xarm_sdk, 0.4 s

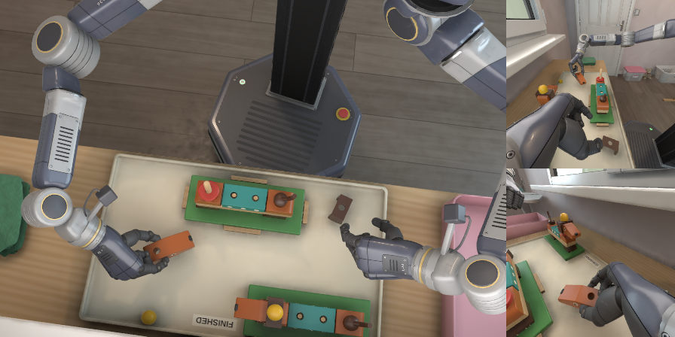R 591 -109 86, -39 41 -82, 73 68 0, 18, tips 15 23 124, 16 68 125, 7 44 69, -10 40 62, -21 39 56. L 435 241 191, -51 -30 -80, -50 87 0, 25, tips 15 -19 124, 15 -75 126, 6 -43 74, -10 -40 66, -21 -39 60. Base. Camera 645 103 1053, -27 -9 -96, -33 94 0
right.set_servo_cartesian([591.5, -108.6, 86.4, -179.7, -34.5, 132.6])
right.set_gripper_position(160)
right.move_thumb(15.3, 22.6, 124.3)
right.move_index(16.1, 67.7, 125.5)
right.move_middle(6.5, 43.6, 69.5)
right.move_ring(-9.6, 40.1, 61.8)
right.move_little(-20.7, 39.2, 56.0)
left.set_servo_cartesian([434.8, 240.7, 190.9, -179.7, -36.5, -150.3])
left.set_gripper_position(221)
left.move_thumb(14.8, -18.9, 124.2)
left.move_index(15.1, -74.6, 125.6)
left.move_middle(5.8, -43.1, 73.8)
left.move_ring(-9.8, -40.2, 66.0)
left.move_little(-21.2, -38.8, 59.8)
base.move(0.0, 0.0, 0.0)

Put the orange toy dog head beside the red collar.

right.set_servo_cartesian([572.5, -100.7, 171.5, -179.9, -34.9, 147.7])
right.set_gripper_position(27)
right.move_thumb(17.3, 45.0, 118.5)
right.move_index(18.7, 45.8, 118.6)
right.move_middle(6.5, 43.6, 66.5)
right.move_ring(-9.6, 40.0, 57.8)
right.move_little(-20.5, 39.2, 53.0)
left.set_servo_cartesian([434.9, 241.0, 190.7, -179.7, -36.5, -150.4])
left.move_thumb(14.8, -19.0, 124.2)
left.move_index(15.0, -74.2, 125.6)
left.move_middle(5.8, -43.2, 74.1)
left.move_ring(-9.9, -40.2, 65.7)
left.move_little(-20.9, -38.7, 59.8)
base.move(-0.1, 0.0, 0.0)
